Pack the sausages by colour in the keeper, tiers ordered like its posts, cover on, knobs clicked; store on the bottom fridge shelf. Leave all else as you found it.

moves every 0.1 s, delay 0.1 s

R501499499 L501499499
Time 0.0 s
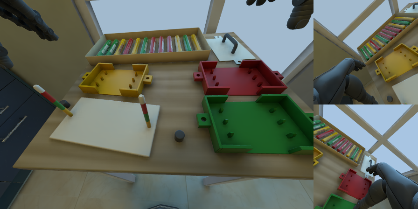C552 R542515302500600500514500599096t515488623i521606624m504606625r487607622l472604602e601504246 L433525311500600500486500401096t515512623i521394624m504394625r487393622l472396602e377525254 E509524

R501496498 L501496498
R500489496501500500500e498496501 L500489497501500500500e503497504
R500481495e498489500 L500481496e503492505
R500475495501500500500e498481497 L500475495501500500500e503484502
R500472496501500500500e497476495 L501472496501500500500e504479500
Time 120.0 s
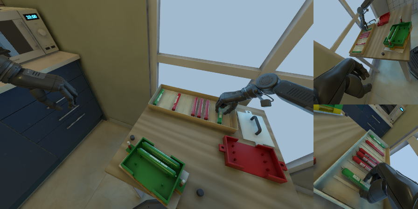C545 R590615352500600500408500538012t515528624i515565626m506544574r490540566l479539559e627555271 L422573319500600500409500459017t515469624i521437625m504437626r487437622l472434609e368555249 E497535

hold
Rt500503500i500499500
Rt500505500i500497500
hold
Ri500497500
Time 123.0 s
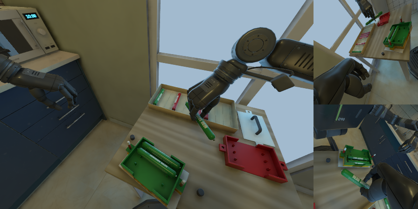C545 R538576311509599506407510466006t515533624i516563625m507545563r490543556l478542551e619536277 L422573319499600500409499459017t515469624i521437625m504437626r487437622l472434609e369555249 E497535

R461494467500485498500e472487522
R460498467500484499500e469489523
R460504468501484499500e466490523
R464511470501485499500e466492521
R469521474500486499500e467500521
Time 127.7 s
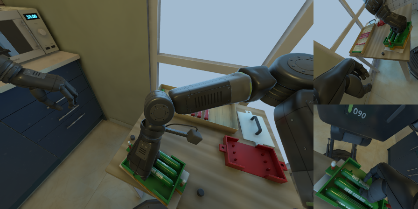C545 R498604280511599513448517416009t516531624i516566625m507545563r490543556l478542551e578537304 L422573319500600500409500459017t515469624i521437625m504437626r487437622l472434609e369555249 E497535

R507488538498514506500t499499500m500499506r500499504
R507492544498516507500i499500501m500500506r500498507l501498506e524507493
R507494546498517507500m500500504l501500504e521506493
R507494547499518507500r500501503l501500502e518509494
R507495546498517507500m499500502r500500502l500500502e516511495
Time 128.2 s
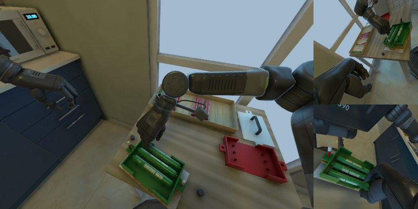C545 R500597302502600508426507433011t515528624i515566626m507544569r490541562l478540556e590540301 L422573319500600500409500459017t515469624i521437625m504437626r487437622l472434609e369555249 E497535

R508495546498518508500m499500502r500500502e512510496
R508495546499518508500m500500502r500499503e509509497
R508496546499517507500m500500502r500500501l501500501e505509499
R507500545498517507500m500500502r500499501l501500501e503510500
R507504545498518508500m500500502e503512500
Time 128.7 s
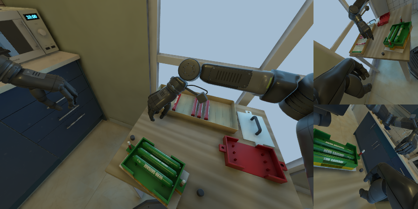C545 R504595327490599505408493461011t515528624i515566626m506544572r490541566l478540558e596546299 L422573319500600500409500459017t515469624i521437625m504437626r487437622l472434609e369555249 E497535

R508508545499518508500m500500502e500514502
R508510545499517507500e497516503
R507512545499517507500e494517504
R507513544498518507500e493516504
R507513544498518508500e491516505
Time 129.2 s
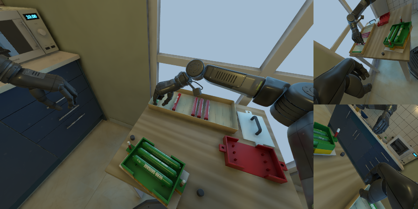C545 R507600353478597506402479493011t515528624i515566626m506544574r490540566l479540559e595553300 L422573319500600500409500459017t515469624i521437625m504437626r487437622l472434609e369555248 E497535

R507513544499517508500
R507512544499517507500
R506512541499517507500
R505509533499514506500
R504507524499510504500
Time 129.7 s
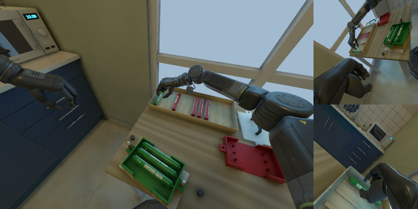C545 R510607377468594511410466526011t515528624i515566626m506544574r490540566l479540559e589563303 L422573319500600500409500459017t515469624i521437625m504437626r487437622l472434609e369555248 E497535

R502502512500505502500
R501500503
hold
hold
hold
hold
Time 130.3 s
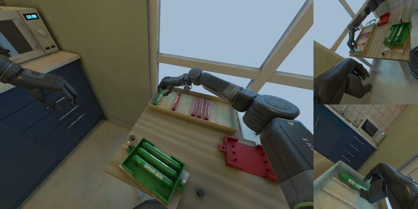C545 R511609384465593514414463535011t515528624i515566626m506544574r490540566l479540559e585566304 L422573319500600500409500459017t515469624i521437625m504437626r487437622l472434609e369555248 E497535

R500502499e498498501
R498505498501501500500
R497508499
R497510499
R497509500
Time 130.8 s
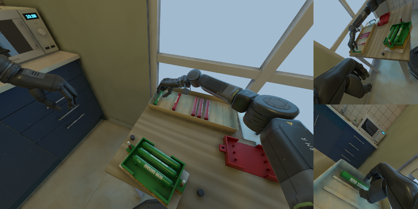C545 R510612384466593515414463535011t515528624i515566626m506544574r490540566l479540559e585566304 L422573319500600500409500459017t515469624i521437625m504437626r487437622l472434609e369555248 E497535

R498506500
hold
R500501499
hold
hold
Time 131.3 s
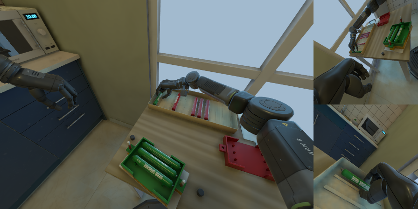C545 R509614384466593515414463535012t515528624i515566626m506544574r490540566l479540559e583568304 L422573319500600500409500459017t515469624i521437625m504437626r487437622l472434609e369555248 E497535

hold
Ri500499499
hold
hold
hold
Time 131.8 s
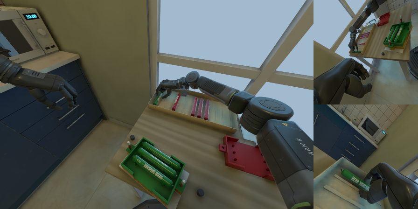C545 R509614384466593515414463535011t515528624i515565625m506544574r490540566l479540559e583568304 L422573319500600500409500459017t515469624i521437625m504437626r487437622l472434609e369555249 E497535

Rt499501501
hold
hold
Ri500500501
Rt500501500i500497501
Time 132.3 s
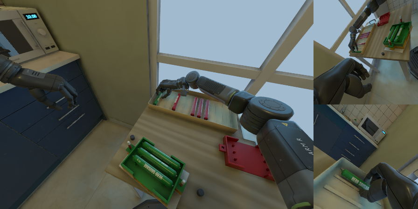C545 R509614384466593515414463535011t515529625i515565625m506544574r490540566l479540559e583568304 L422573319500600500409500459017t515469624i521437625m504437626r487437622l472434609e369555249 E497535

Rt500504499i500499500
Rt501509498i501495498m500500499r500500499
Rt501510497i501495498m500500497r500500497l500500498
Rt500510498i501494499
Rt500509498m500500497r500500497l500500498
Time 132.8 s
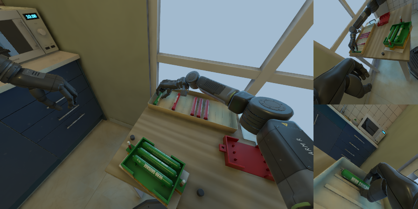C545 R509614384466593515414463535007t515532624i516563625m506544572r490540564l479540558e583568304 L422573319500600500409500459017t515469624i521437625m504437626r487437622l472434609e369555248 E497535

Rm500500497r500501498l500500498
Rm500500497r500501498
Rr500501498
Rt500502499i500495498
Rl501501499
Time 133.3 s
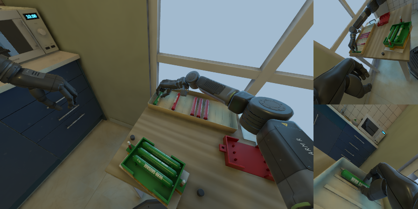C545 R509614385465593515414462535001t515537623i516563625m507544568r490541561l478540556e583568304 L422573319500600500409500459017t515469624i521437625m504437626r487437622l472434609e369555248 E497535

hold
R501497499i501496499
R501488498
R501475497500498500500
R500461496501496499500t500503500i500498500
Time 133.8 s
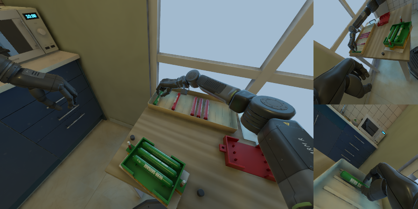C545 R509611384466593514414463535000t515538623i516559624m507544568r490541561l479541555e584567304 L422573319500600500409500459017t515469624i521437625m504437626r487437622l472434609e369555248 E497535

R500454494501494497500t500503499i500497499m500500499r500500499e498472502
R500451491501491496500t500494502i499502502m500500506r500499505l500498505e495469503
R498455484501489495500t500497501i500501501
R497467474501487494500t499493502i499504502l500499504
R496478464502486494500t500496501i500501500r500500502
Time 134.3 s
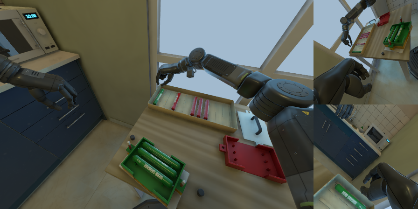C545 R508588378470595511407468520000t515537624i516559625m507543573r490540565l479539559e584553304 L422573319500600500409500459017t515469624i521437625m504437626r487437622l472434609e369555248 E497535

R495490459502487495500e514488494
R497496473501492497500t500499500
R500499491500497499500
hold
R500500500
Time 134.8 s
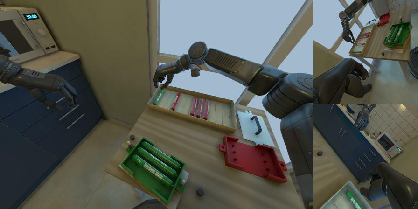C545 R506585366475596510403474505004t515533624i516560625m507544574r490540566l479539560e589548302 L422573319500600500409500459017t515469624i521437625m504437626r487437622l472434609e369555248 E497535

hold
R501499499t500497500i499503500
R502500502500502500500t500495500i499505500
R502503507499504499500
R503515515498508499500
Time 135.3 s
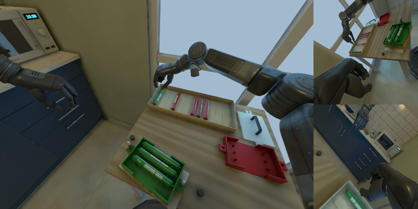C545 R506585367475596509404475507009t515530624i515564625m507544574r490540566l479539560e589548302 L422573319500600500409500459017t515469624i521437625m504437626r487437622l472434609e369555248 E497535

R504529523497511498500
R505538527496514498500
R504541528496515498500e480516507
R504535523497512498500e480513506
R503525517498509498500
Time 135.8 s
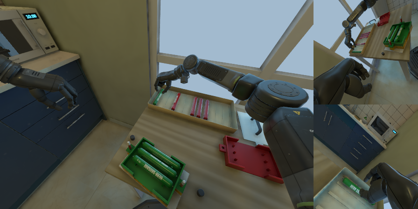C545 R508603380481598507407479530011t515528624i515565625m507544574r490540566l479539560e581554305 L422573319500600500409500459017t515469624i521437625m504437626r487437622l472434609e369555248 E497535

R502513509499505499500
hold
hold
hold
hold
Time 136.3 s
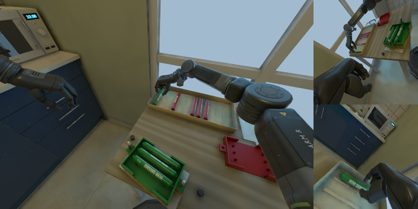C545 R509608384482598507409481536011t515528624i515565625m507544574r490540566l479539560e577558307 L422573319500600500409500459017t515469624i521437625m504437626r487437622l472434609e369555248 E497535

R501503500500501500500
R500507500
R499510500500501500500
R498510500
R499510499
R499508499
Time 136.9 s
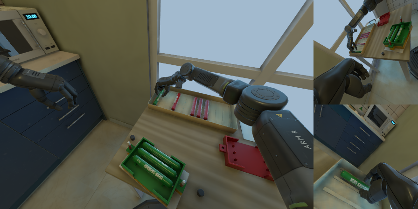C545 R508613385483598507409481537011t515528624i515565625m507544574r490540566l479539560e575560307 L422573319500600500409500459017t515469624i521437625m504437626r487437622l472434609e369555248 E497535

hold
hold
hold
R501500499i500502501
Rt500503500
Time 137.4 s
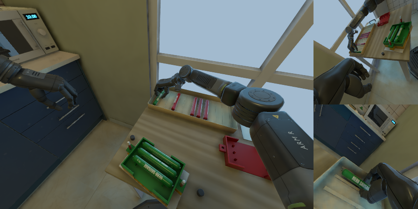C545 R508615385482598507409481537010t515528624i515564625m507544574r490540566l479539560e575561307 L422573319500600500409500459017t515469624i521437625m504437626r487437622l472434609e369555248 E497535

Ri500499500
Rt501507498i501494498m500500498r500500498l500500499
Rm500500497r500500497l501500497
Rt501507498i501494498m500500497r500500497
Rt501508498i501494498m500500497r500500497l501500497
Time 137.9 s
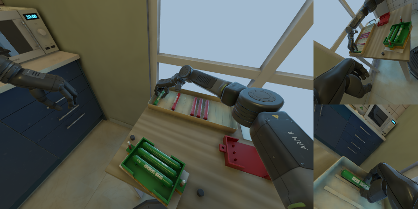C545 R508615385482598507409481537008t515531624i516563625m507544573r490540565l479539559e575562307 L422573319500600500409500459017t515469624i521437625m504437626r487437622l472434609e369555248 E497535

Rt501509498i501493498m500500497r500500497
R500498499t501510498m500500497r500500497l500500498
R500497499m500500497l500501498
R500490499m500500497r500501498
R501479499501499500500t501510497i501492498m500500497l500501498
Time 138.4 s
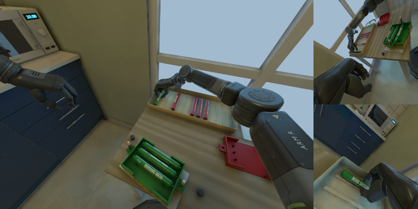C545 R508615385483598507409481537006t515532624i516562624m507544568r490540560l479539555e575561307 L422573319500600500409500459017t515469624i521437625m504437626r487437622l472434609e369555248 E497535

R502466497501497500500t501511497i501490498r500501498
R501456495501495499500t501512497i501489497m500501498l500501498e499476500
R500452491501492498500t501513496i502487496m500501498r499501498e496472500
R498452486501489497500
R497463477500488496500
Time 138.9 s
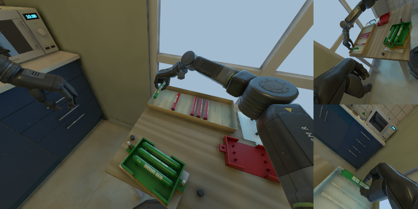C545 R508599383483598507407482532006t515533624i515562625m507545564r490541558l479541552e575551307 L422573319500600500409500459017t515469624i521437625m504437626r487437622l472434609e369555248 E497535

R496475467501486496500i502487496r500501499l500501499
R496486457501485496500e520487493
R495494450501485496500e522488492
R494499447501484496500e520492492
R494499447501484496500e515491493
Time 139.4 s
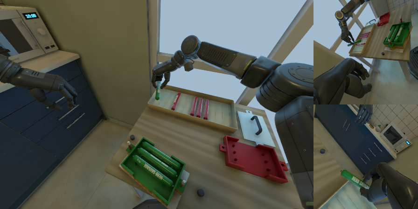C545 R505585364490599506401490504005t515533624i516562625m507545563r490542556l478542551e583542303 L422573319500600500409500459017t515469624i521437625m504437626r487437622l472434609e369555248 E497535

R494499446501484496500
R493499445500484496500
R493499446500484496500e507493495
R494499447501484495500e503490496
R494499447501484495500e501491497
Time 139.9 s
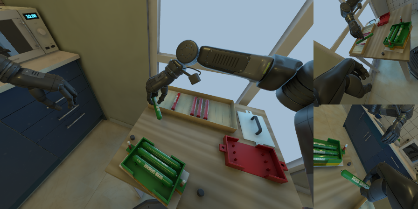C545 R501585335496600506403498474005t515533624i516562625m507545563r490542556l478542551e590538300 L422573319500600500409500459017t515469624i521437625m504437626r487437622l472434609e369555248 E497535

R493499447501484496500e497492499
R493499447501484496500e496494500
R494499446500484496500e493493501
R494499446500484496500e490489501
R494500447501485496500
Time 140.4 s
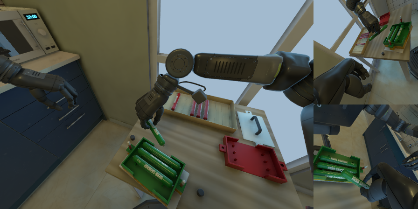C545 R497585306503600509416507446005t515533624i516562625m507545563r490542556l478542551e589533299 L422573319500600500409500459017t515469624i521437625m504437626r487437622l472434609e369555249 E497535

R493500447501485496500
R494503450501485496500e479491504
R496511457501485496500e475494505
R497519466501487496500e477500507
R498523478500490497500e481506508
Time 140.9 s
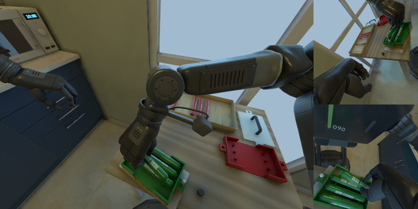C545 R494587282507599512433514427005t515533624i516562625m507545563r490542556l478542551e580527301 L422573319500600500409500459017t515469624i521437625m504437626r487437622l472434609e369555249 E497535

R499522487500493498500
R500513494
R501503497
hold
hold
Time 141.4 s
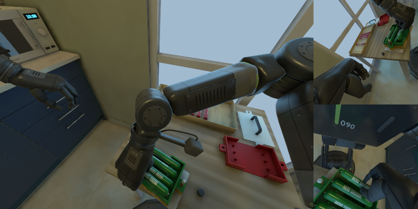C545 R493597273510598514445517419005t515533624i516562625m507545563r490542556l478542551e573530303 L422573319500600500409500459017t515469624i521437625m504437626r487437622l472434609e369555249 E497535

R501502500500499500500
R501505501499499500500
R501509501499499500500
R501510500
R501511499500499499500
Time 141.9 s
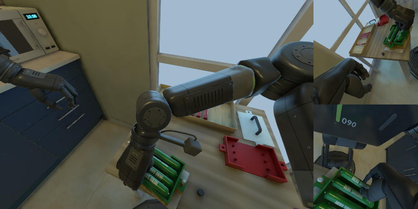C545 R493599274510599513446517418005t515533624i516562625m507545563r490542556l478542551e573532304 L422573319500600500409500459017t515469624i521437625m504437626r487437622l472434609e369555249 E497535

R501511499
R501509500500500500500
R501506499
R501503499
hold
